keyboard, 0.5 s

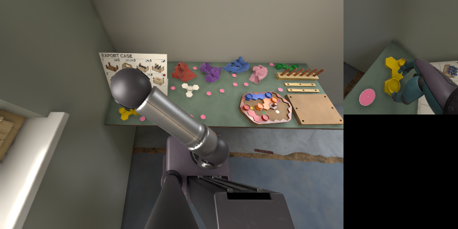R -269 733 369, 0 100 0, -100 0 4, 55, tips 14 12 124, 24 81 125, 6 82 126, -10 41 66, -21 39 60. Base. Camera 797, 0 91 41, 100 0 0

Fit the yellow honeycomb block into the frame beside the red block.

> d2 f4 w1
